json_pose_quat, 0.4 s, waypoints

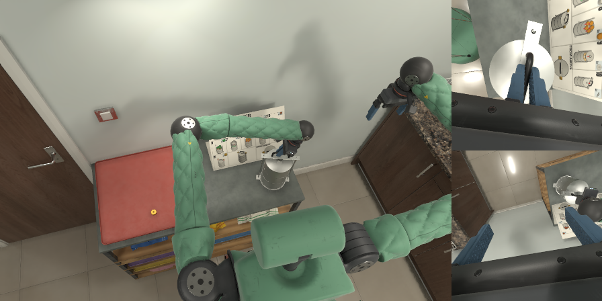R 474 -510 694, 0 0 -100, 0 100 0, 110. L 614 -235 280, 10 33 -94, 96 -29 0, 9. Base. Camera -71 227 1611, 49 -14 -86, -23 -97 3
{"right": {"position": [0.474, -0.510, 0.694], "rotation": [0.001, 0.000, 1.000, 0.001], "gripper": 0.110}, "left": {"position": [0.614, -0.235, 0.280], "rotation": [0.103, -0.791, -0.587, -0.138], "gripper": 0.009}, "base": [0.000, 0.000, 0.000]}

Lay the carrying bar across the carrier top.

{"right": {"position": [0.473, -0.510, 0.695], "rotation": [-0.001, 0.000, 1.000, -0.001]}, "left": {"position": [0.614, -0.235, 0.271], "rotation": [0.103, -0.787, -0.592, -0.139], "gripper": 0.000}, "base": [0.000, 0.000, -0.001]}
